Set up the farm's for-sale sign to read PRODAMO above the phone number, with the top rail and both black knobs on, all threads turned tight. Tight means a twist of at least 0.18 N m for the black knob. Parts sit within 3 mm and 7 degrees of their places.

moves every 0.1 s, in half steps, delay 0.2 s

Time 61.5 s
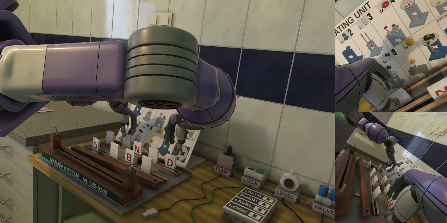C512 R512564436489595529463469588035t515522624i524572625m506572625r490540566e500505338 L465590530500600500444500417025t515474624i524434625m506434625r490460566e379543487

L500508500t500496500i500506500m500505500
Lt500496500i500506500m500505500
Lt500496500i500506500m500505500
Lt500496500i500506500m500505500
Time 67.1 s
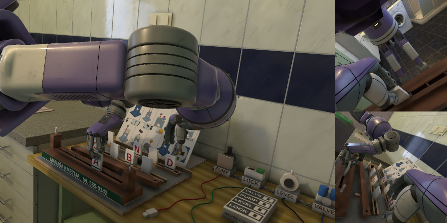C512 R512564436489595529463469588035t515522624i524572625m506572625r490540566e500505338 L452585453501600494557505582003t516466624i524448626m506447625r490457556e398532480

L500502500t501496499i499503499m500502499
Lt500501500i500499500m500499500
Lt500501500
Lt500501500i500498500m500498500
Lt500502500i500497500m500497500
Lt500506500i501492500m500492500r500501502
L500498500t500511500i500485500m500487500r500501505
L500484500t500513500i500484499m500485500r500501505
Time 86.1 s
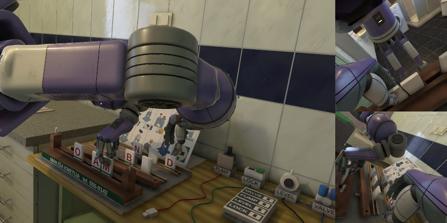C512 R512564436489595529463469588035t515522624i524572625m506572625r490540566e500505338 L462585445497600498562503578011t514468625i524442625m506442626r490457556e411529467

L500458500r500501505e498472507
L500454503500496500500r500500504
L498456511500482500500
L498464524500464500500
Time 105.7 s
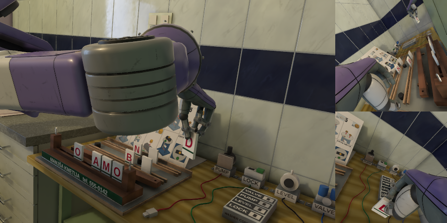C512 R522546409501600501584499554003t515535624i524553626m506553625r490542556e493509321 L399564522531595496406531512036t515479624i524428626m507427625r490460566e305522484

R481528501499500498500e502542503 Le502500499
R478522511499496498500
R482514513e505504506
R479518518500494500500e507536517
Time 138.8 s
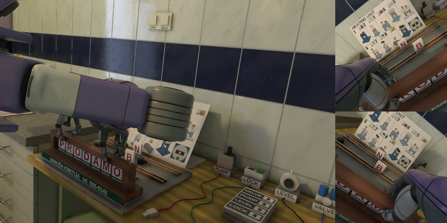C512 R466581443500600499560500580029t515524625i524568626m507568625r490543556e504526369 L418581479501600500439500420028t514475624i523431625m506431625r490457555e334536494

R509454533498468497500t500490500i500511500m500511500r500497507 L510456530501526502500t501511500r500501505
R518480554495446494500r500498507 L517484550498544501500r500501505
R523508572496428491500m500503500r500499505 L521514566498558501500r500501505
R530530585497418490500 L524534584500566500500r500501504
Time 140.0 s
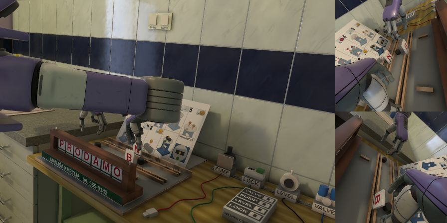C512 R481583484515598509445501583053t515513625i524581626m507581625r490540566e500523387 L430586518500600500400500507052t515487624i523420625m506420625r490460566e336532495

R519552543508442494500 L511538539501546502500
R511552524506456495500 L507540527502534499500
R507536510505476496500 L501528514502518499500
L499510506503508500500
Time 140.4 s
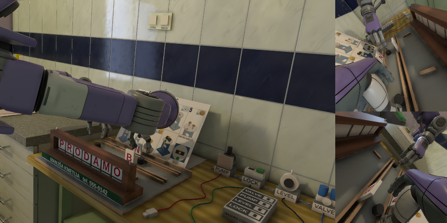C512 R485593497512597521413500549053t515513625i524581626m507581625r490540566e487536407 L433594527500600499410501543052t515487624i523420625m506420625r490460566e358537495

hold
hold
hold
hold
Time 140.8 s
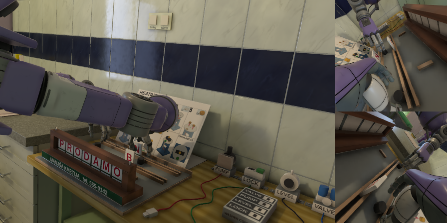C512 R485595497511597523411500546053t515513625i524581626m507581625r490540566e486537408 L433595528500600500412500547052t515487624i523420625m506420625r490460566e360538494

hold
L498500501
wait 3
R500510500t500505500i500494500m500494500 L502510499t500494500i500506500m500505500
R500520500t500511500i500489500m500489500 L500520497500498500500t500488500i500511500m500511500
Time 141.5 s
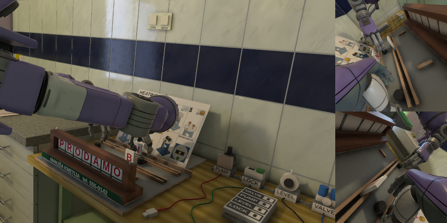C512 R485595497512597523411500546053t515513625i524581626m507581625r490540566e486537408 L433596528500600500411500546052t515487624i523420625m506420625r490460566e359538494

R498528501t500512500i500487500m500488500 L500530497i500511500m500511500
R500530503t500512499i500493499m500490500 L500532500t500490500i500510500m500511500
R501528502t500504500i500494500m500495500 L500528500t500499500i500501500m500501500
R500522500t500504500m500497500 L500522500t500494499i500503499m500502499r500500498
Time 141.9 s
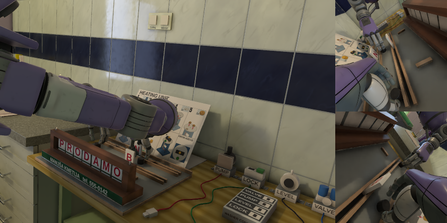C512 R485599497512597523411500546032t515523625i524570626m507570625r490540566e485539408 L433600528500600500411500546032t515477624i523430625m506430625r490460566e360539494

R500512500t500501500i500497500 L500512500t500499500i500502500m500502500r500500501
Rt500509498i499495499m499495499r500500498 L502504499t500498501r500500501
Rt501515496i499492498m499492498r500500497 Lt500500501i500499500m500500501r500500501
Rt501514496i499493498m500493498 Lt501492498i500501499m500501499r500500498
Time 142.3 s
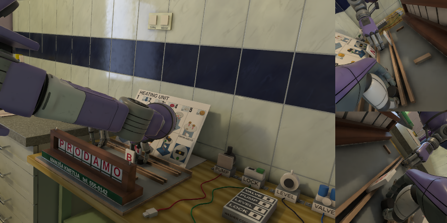C512 R485603497512597523411500546024t515527625i524566626m507566625r490540566e483541410 L433604528500600500411500546025t515473624i523434625m506433625r490460565e361541493

Rt501512497r500500497 Lt501485496i499504499m500504498r500500497
Rt501508498i499495499m500496499r500500497 Lt501486496i499506499m500506498r500500497
R500496500t500505499i500497499m500497499 L500496500t501487496i499508498m500508497r500500497
R500472497t500504499m500498499r500501497 L500478500t501487496i499509498m500509497r500500497
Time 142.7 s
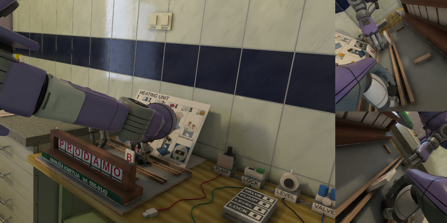C512 R485603497512597523411500546021t515528624i524564625m506564625r490540562e483541410 L433604528500600500411500546022t515470624i523433625m506433625r490460564e361541493

R501442494500498500500t500503499i500498499r500501499 L499454498500498500500r500500497
R502414479502488499500i499499500r500501500 L490430490500484500500r500500497e445466516
R498408457500476500500t501503500m500499500r500500502e540454463 L479420478500466500500t501486496r500499497
R497422435500464500500t501507499i499497500m500497500e541462455 L467426465499446498500
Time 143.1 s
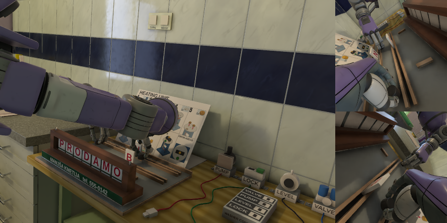C512 R485595496512597523411500545023t515527624i524564625m506565625r490541559e485538408 L433597528500600500410500544021t515470624i523435625m506435624r490460560e359540494

R498446420498454501500t501510498i499495499m500495499r500500499e534476452 L460442452499434498500
R498464410498450501500t501508498i500496499m500496498r500501497e530488450 L453458443497428500500m500507498r500499498
R499470404498448501500t500506498i500497499m500497498e526490448 L451462437497426500500
R497474398498446501500t500504499i500498499m500498499r500500499e525490447 L446466430496422498500e414486474
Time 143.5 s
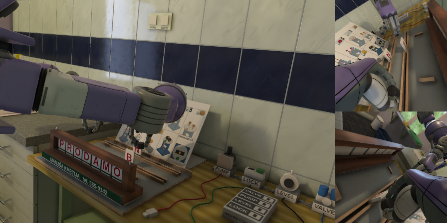C512 R485581483506596526402501520022t515528624i523565626m507565626r490541560e493531399 L426584521499600501400499506021t515471624i523435625m506435624r490459558e337532495

R497476395498444501500t500503500r500500502e524490448 L446466430498420497500e432498475
R497474391498440501500r500499503e521490445 L447466435499414498500
R499474387498438501500t500506499r500500502e520488446 L452468441499410498500
R499474394498436501500t500505499 L462472451500408500500
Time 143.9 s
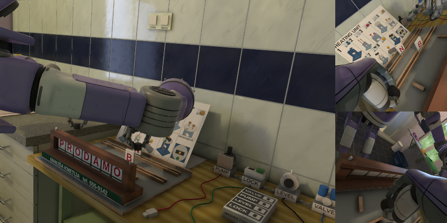C512 R484575462496596526402501482023t515527625i524565625m507565625r490542559e499529388 L415577507500600500412500453021t515471624i523435625m506435625r490458556e319528491

R499482414498436501500t500504499i500499500 L473484467500408500500
R498486440498436501500t500503499m500498499r500500501 L483488480500410500500e571512525
R499492461498438501500e499480516 L487494485498410501500e585508527
R499494476498438501500t500502500m500499500r500499502e496462525 L489494486498410501500e592496527
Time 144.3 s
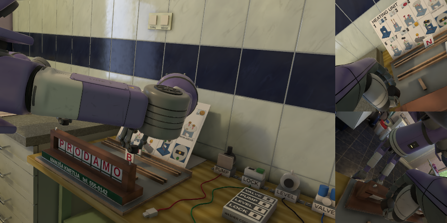C512 R483571442486596522419501442023t515527625i524565625m507565625r490542561e502527378 L407572498501600500458501409021t515471624i523435625m506435625r490458556e320528491

R502496479497438500500e496452528 L491496484497410502500e592466524
R501496477497438500500e495454524 L490496483497410502500e590422521
R499498478500440500500t501503499e494462519 L487496485500410503500e582402514
R499500478500444500500r500500501e495466514 L485496486501414504500e569416506
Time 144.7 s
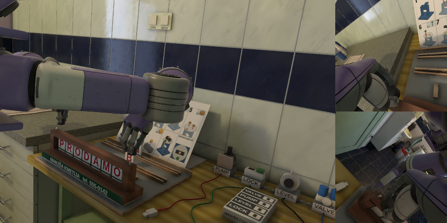C512 R483569436478597513452501413024t515526625i524565625m507565626r490541563e502520382 L405571495502600500519499402021t515471624i523435625m506435625r490458556e336526496

R500504480500456500500e496472508 L486500488500432503500e550448500
R501508484500470500500t500502500e500486503 L490506490500456503500e530478497
R498506491 L495504494498478501500e516488498
Rt500503500m500498499 Le504496499
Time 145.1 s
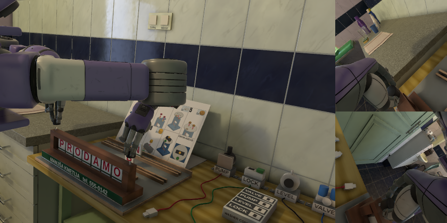C512 R483570432474597504485500401023t516527624i524565626m507565626r490541563e501513384 L402571492501600501567500425021t515471624i523435625m506435625r490458556e349511497

R500502500497500500500t500503499
hold
R500500500500500500500m500499500
hold
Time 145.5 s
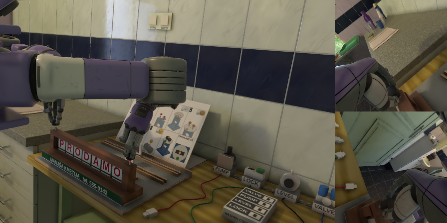C512 R482570431474597502489500401023t515526625i524565626m507565625r490541563e501512384 L402571492500600500571500429021t515471624i523435625m506435625r490458556e351510497

Rt500505499m500498499
Rt500506499i499498500r500500499
Rr500500498
R501502502i499497499 L500502500
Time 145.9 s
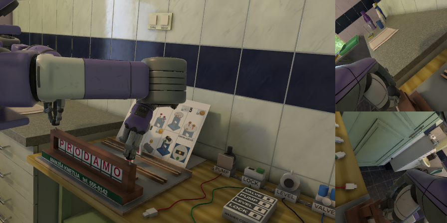C512 R482570431474597503489500401023t515527624i524565626m507565625r490541563e501513384 L402571492500600500571500429021t515471624i523435625m506435625r490458556e351510497

R503506500t500504499r500501498 L503506500e503494500
R502510499t500503499i500498499 L503510500e509488498
R502510499r501500500 L500510500e506486498
R500510500t501505499r500500501 L500510500e506492498
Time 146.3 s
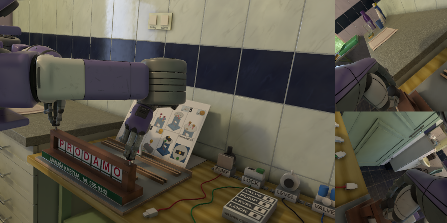C512 R483571431474597503489500401023t515527624i524565625m507565625r490541561e501513385 L402572492500600500570500429021t515471624i523435625m506435625r490458556e351509497

R498512501t501510498i499496499m499495498r500500499 L498514501e506494498
R500514500t501514497i499494499m499493498r500501497 L498516501e506490498
R500510500t501513497 L499514498i500506498r500499499e506490498
R500510500t501510497m500494498r500501497 L498512501e504498499
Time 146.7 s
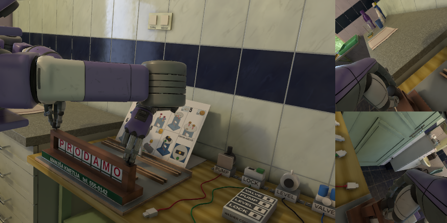C512 R483573431474597503489500401022t516528624i524565625m506565625r490541561e501514385 L402574492500600500571500429021t515471624i523435625m506435625r490458556e353507497

R498504501t500507498i499495498m500496498r500501497 Le500498500
Rt500505499i499497499m500497499r500501498
Rt500504499i500498499m500498499r500500501
Rt500506499r500499502
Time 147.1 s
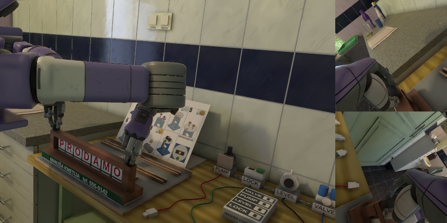C512 R483575431474597503489500401022t516527624i524564625m506564625r490543557e501515385 L402575492500600500570500429021t516472624i524436624m506436624r490457555e353506497

Rt500507498i500496499m500497499
R500500500500504500500t500509498i499495499m500496499r500500499 L498502501500504500500
R500500500500516500500t500510498m500495499 L498502501500518500500e496484498
R500500500500532500500t500511498m500495498 L498502501500538500500e486476495
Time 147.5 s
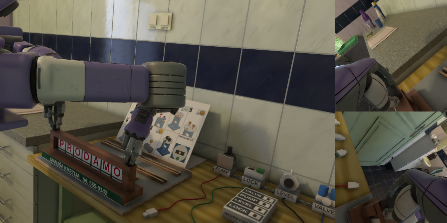C512 R483575431474597503489500401022t516528624i524565625m506564625r490542558e501515385 L402575492500600500570500429021t516472624i524436624m506436624r490457555e353505497

R499500498500554500500t500509498r500501499 L498502501500562500500
R498502497500574500500t500507498i499496499m500496498 L498504501498584501500
R498502497500592500500t500505499i499497499m500497499e515504432 L498504501498606501500
R496500498500600500500t500504499m501498499r500499501 L499502498500618500500
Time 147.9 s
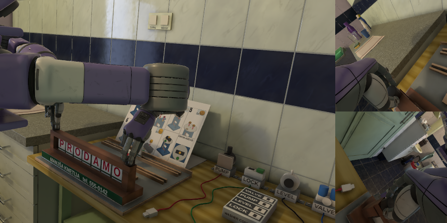C512 R483575431476597510461500408021t515528624i524565625m506564625r490543557e502515381 L402575492501600500544500410021t516471624i524436624m506436624r490457555e350502496

R496500498500608500500i500498500r500499503 L499502498500626500500
R494500499500608500500t500506499i500497500m500497499e504500398 L499504498500624500500e359524460
R494502499501598502500t500508498i499496499m500496499r500500501 L500504497502614499500
R496502501501594502500t500507498r500500499 L500504497499610498500
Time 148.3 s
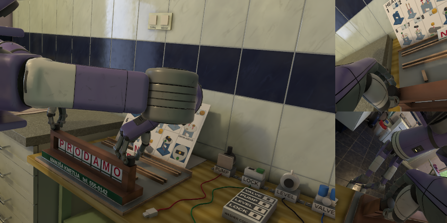C512 R482575430489597523410500456022t515527624i524565625m507565625r490542558e505517365 L402575492499600499465499406021t516471624i524435624m506435624r490457555e328504493

R496502501501584502500t500506499i499498500m500498500 L499504498499598498500
R497500502500576500500r500499500 L499504498499590498500
R498500501500570500500t501509498i500497499m500497499e488496447 L500504497499582498500
R498502501500568500500t501507499 L499504498500580500500e494514499
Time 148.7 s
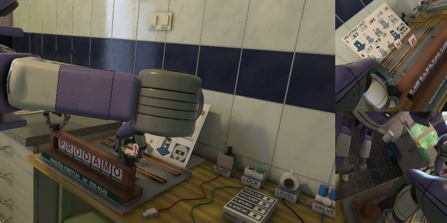C512 R482575430505597525402500518022t515527624i523564626m507564625r490542558e503517347 L402576492499600500412499453021t515471624i524435624m506435625r490457555e308508485

R498502501502566499500t501505499i500498499m500498499 L500504500500578500500t503485496e503522508
R498502501500568500500i499499500r500500501 L500504500500578500500
R500502503500570500500t501503500m500499500r500500502 L500504500500580500500
R500502503500574500500r500500503e494494485 L499504498498584501500e541524525
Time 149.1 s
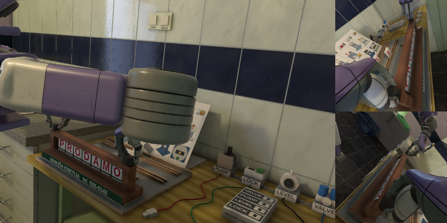C512 R482575430517596520421501562022t515527624i524564625m507564625r490541558e501516337 L402576492500600500400500507020t515471624i524435624m506435624r490457555e306511484

R498502504500578500500 L500504497498590501500
R498502504500582500500i500499500 L499504498498596501500
R501502504500588500500t500502499r500499502 L499504498498602501500
R501502504503592500500 L499504498498606501500e588502532
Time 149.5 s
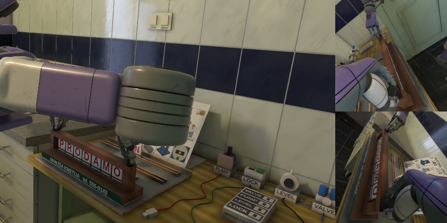C512 R482575431525597509462501593023t515527625i523565626m507565625r490541561e500516334 L402575492500600500421500561021t515471624i524435624m506435624r490457555e314514489

R502502506502600499500 L499504498500614503500
R502500506500606500500t501502500r500500501 L499504498500622503500e607496523
R504502505500610500500t502503499 L499504498500626503500e606488516
R504500505499610498500t502505499i500498499 L497504500500626503500
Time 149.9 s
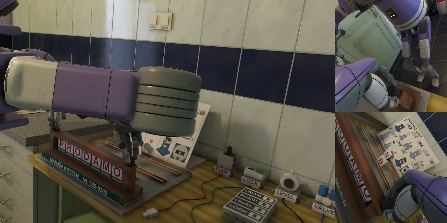C512 R482575431525597493528500596023t514526624i524565626m507565625r490540563e503516344 L402575492500600500486500599021t515471624i524436624m506435624r490457555e331515495

R502500503499610498500t502504499r500500499e493506629 L497504500500626503500e581488502
R502502503497608500500t502506499m500498499e484478616 L497504500500624503500e566484499
R504500502497610500500t502510498i499496499m500496498r500500497e477446607 L497504500501628502500t502484495m500505498e555470494
R504500502496602498500t502513497i499494499m499494498e472434587 L497502500501618502500e541454492
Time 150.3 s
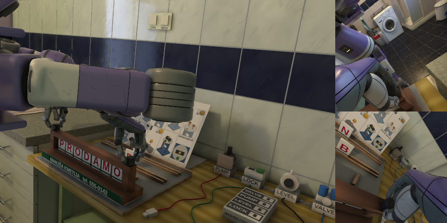C512 R482575431512597479587500549023t515527624i524565625m507565625r490541563e504517370 L402576492501600500567500574021t515471624i524436624m506436624r490457555e350513498

R503500500496582498500t503515497i499493499m499493498r500500497e473446562 L497502500500594503500e528456494
R503498500497556500500t502514497r500501497e480458540 L497502502500564503500
R500498500500528500500t502511497i499495498m500494498 L497502502500532503500
R500500500t501508498i499496499m500496499r500501497
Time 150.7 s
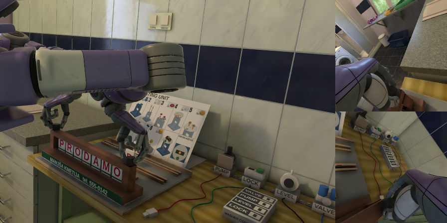C512 R482575431497597474599500488021t515528624i524564626m506564625r490541560e499507387 L402576492500600500600500510021t516471624i524436624m506436624r490457555e359505496

Rt501506499i499498499m500497499r500501498
Rt501504499m500498499r500501500 L496502501500500500500
Rt501504499i500498499m500499499r500500502
Rt501503499r500499503
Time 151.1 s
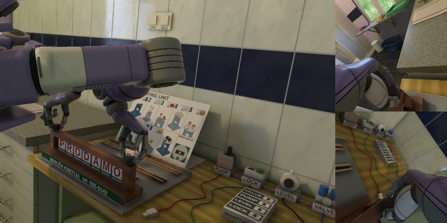C512 R482575431495597475598500480022t515527624i523565625m506564625r490542557e498504389 L402576492500600500600500501021t516471624i524436624m506436624r490457555e360504496

Ri500499500r500499503
Rt501505499i500498500m500498499 Lt501485495i499504499m500504499
R498500501500498500500t500502500i500499500m500499500r500501500 L497504502500498500500t500493499i499502500m500502500
R498500501500494500500t500499500i500500499m500501500r500501498e498488501 L498504501500494500500t500501500i500499500m500499500
R500500500500490500500i500501500e496478498 L498502501500488500500
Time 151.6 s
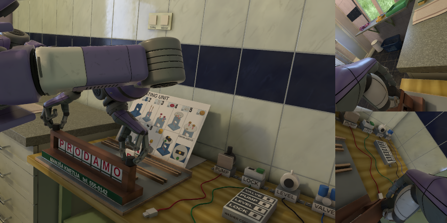C512 R483575431495597475598500481023t515527624i524565625m506565625r490541560e498504389 L402576492500600500600500501021t516472624i524436624m506436624r490457555e360504496

R500500500500484500500t500498500i500502500m500502500r500500499e494476499 L498502501500484500500t501501500i500498500m500498500
R500500500500474500500t500497500i500502500m500503500 L498502501500472500500t501502500i500497500m500497500
R497500500502462499500t500496500i500504500m500504500 L500502500500458500500t501503500i500496500m500496500
R497498500503442500500i500504500m500504500r500499502 L500500500500438500500i500498500e491504502
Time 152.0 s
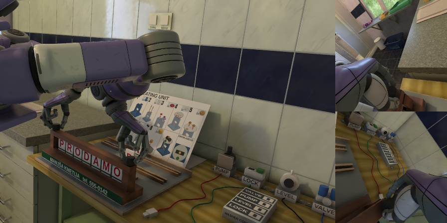C512 R482575431497597475599500487025t515525624i524566625m506566625r490542559e498501389 L402576492500600500600500508024t515474624i524435624m506434624r490457555e360505496

R496500498504422502500i500504500m500503500r500499504 L500502500500418500500t500502500r500501501
R498500497504406502500r500499505 L500500500500400500500i500499501m500498501r500501505e465506503
R498504497505396504500r500499505 L499502498499390498500t499501500i500498501r500501505
R498500497505390504500e521530360 L499498498499384498500i500498501m500498501r500501505e432508503
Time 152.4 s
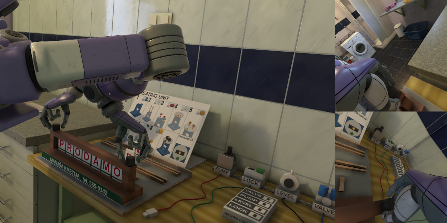C512 R482575431506597477596500527033t515522624i524570625m506570625r490541560e499498382 L402576492500600501587500549031t516477624i524431624m506431624r490457555e358506497

R496500495505388506500e511552340 L499500498500380500500i500498500r500501505
R499500496504394505500r500500501 L500500500500388500500r500501505
R502500496502400506500 L500500500499396498500r500501504e413506490
R502500496502410506500 L500498500500404497500
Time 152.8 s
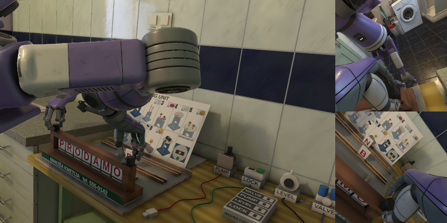C512 R482575431517598489551501586035t515522624i524572625m506571625r490540565e503504356 L402576492500600500524500597033t515478624i524429625m506429625r490459562e345508497

R503500498500418507500 L499500498502412499500
R503500498499424506500 L499502498500420500500e427498479
R504500499501426504500e498512491 L500500500499422498500
R506500501500428503500e505524504 L500498500499424498500
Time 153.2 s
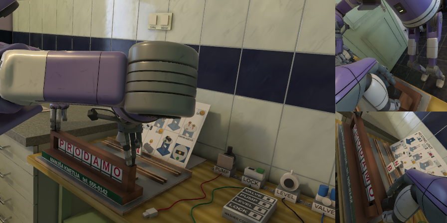C512 R482576430517599501487501599035t515521624i524572625m506571625r490540566e501509337 L402576492500600500456500590034t515478624i524428625m506429625r490460566e328509494

R504502499498424504500e507530517 L499500498500422500500e463506483
R500498500498424504500 L502498499502422499500
R500500500498424504500 L500498500500420497500
R498502501497424502500 L499500498499420498500
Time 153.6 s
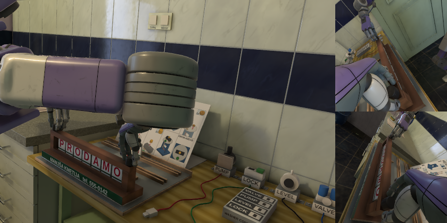C512 R483575431512599508440501580035t515521624i524572625m506571625r490540566e501512338 L402576492499600500416499554034t515478624i524428625m506429625r490460566e315509489

R498500501497424502500e509502536 L500500497499420498500e466522480
R501500502497422502500e508504534 L502500499500418500500e475534486
R503500500496422501500 L500500500500418500500
R502502503494420499500 L500498503500414500500
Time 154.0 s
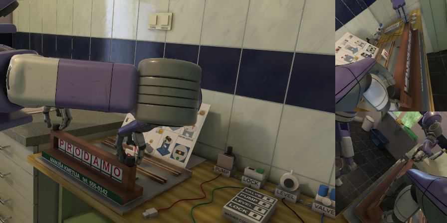C512 R482575431505599511407500538035t515521624i524572625m506571625r490540566e503513348 L402576492500600500400500500034t515478624i524428625m506429625r490460566e306511484

R501500504494416499500e500492587 L502498503502410499500
R501502502494412499500 L502500503502406499500e553504531
R501500502495404496500e489486590 L501500502500398500500
R501502502495394496500e484484589 L501500502499386498500
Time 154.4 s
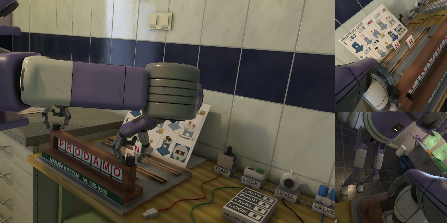C512 R482576431498600509402500481035t515521624i524572625m506571625r490540566e505514364 L402576492499600500418499443034t515478624i524428625m506429625r490460566e307514485

R501500502495388494500 L502498503502380499500
R501500502497388492500e481486569 L500500503501380502500e636498536
R498502501497388492500 L500502500500380503500e635472525
R498500501498390494500e480464544 L500500500500382503500e622444510
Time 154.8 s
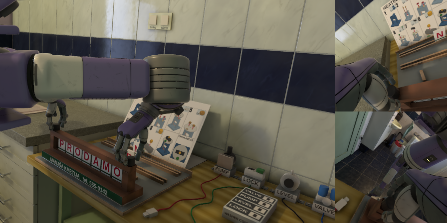C512 R482576431496600503439500421035t515521624i524572625m506571625r490540566e502512382 L402576492501600500480500402034t515478624i524428625m506429625r490460566e327515494

R500500500499410496500 L498498501500402503500e593434498
R500498500499434496500 L498498501500428503500e565446494
R499500498500462497500 L498500501500458503500e538468494
L500500500501482502500
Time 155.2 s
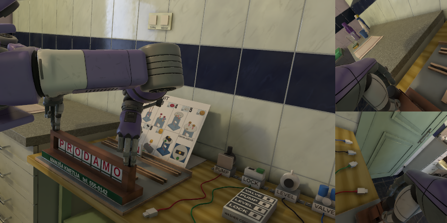C512 R482576431499600500509500400035t515521624i524572625m506571625r490540566e498506391 L402576492501600500556499417034t515478624i524428625m506429625r490460566e350506497

L500500500500496500500
hold
hold
hold
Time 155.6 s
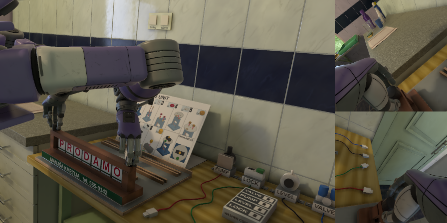C512 R482576431500600500526500403035t515521624i524572625m506571625r490540566e498505391 L402576492500600500571500429034t515478624i524428625m506429625r490460566e355502496

R500500500500504500500t500504500i500496500m500496500 L500500500500504500500t500496500i500504500m500504500
R500500500500508500500t500505500i500495500 L500500500500508500500m500505500
R500500500500514500500m500495500 L500500500500514500500t500496500i500504500m500505500
R501500502500520500500t500504500i500496500 L500500500500520500500t500499500i500501500m500501500
R500500500500530500500i499498500 L500500500500532500500t500496499i499501499m500501499
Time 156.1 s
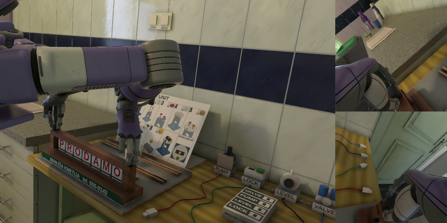C512 R482576431500600500522500402028t515525624i524568625m506568625r490540566e498505391 L402576492500600500568500427028t515475624i524432625m506432625r490460566e354502496

R500500500500546500500t501509498i499496499m500496499r500500498 L500500500500546500500t500491498i499504499m500504498r500500498e476492498
R500500500500568500500t502515496i499493498m500493497r500500497 L499500498500568500500t501485496i499507498m500507497r500500497
R500500500500588500500t502516495i499492498m500493497e511508477 L499500498500588500500t501485496e429490495
R500500500500606500500t501516495i499491497m500492497r500500497 L499500498500606500500t500485496i500506499m500507498r500500497
